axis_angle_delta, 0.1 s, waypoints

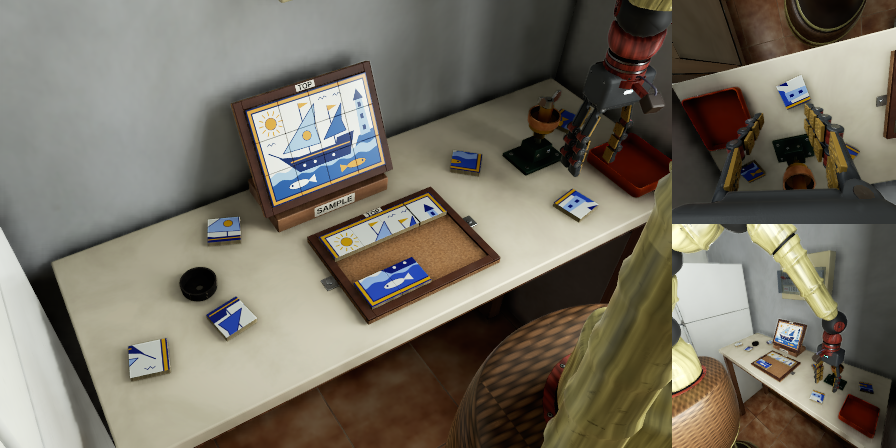R 475 -365 914, 0 1 -100, 12 99 1, 67. Camera -139 424 1663, 63 -30 -72, -43 -90 0

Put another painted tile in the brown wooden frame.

position: 3.7 -6.0 -0.3; rotation: -0.02 0.02 -1.00 20.0
